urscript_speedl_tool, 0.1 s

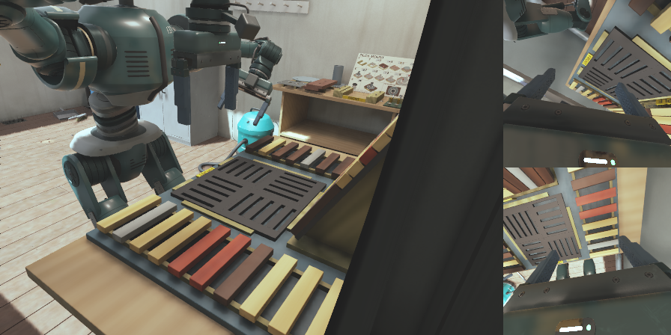R -63 146 522, 0 100 0, -54 0 -84, 110. L -24 265 923, -41 79 -46, 90 27 -35, 110. Base. Camera 436, 3 43 90, 100 -6 0

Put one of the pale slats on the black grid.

speedl(in_tool([0.000, 0.000, 0.000, 0.00, 0.00, 0.00]), a=5) # right
rq_move(0) # right
speedl(in_tool([0.217, 0.068, 0.014, -0.36, 0.85, 0.42]), a=5) # left
rq_move(0) # left
set_base([0.000, 0.000, 0.00])
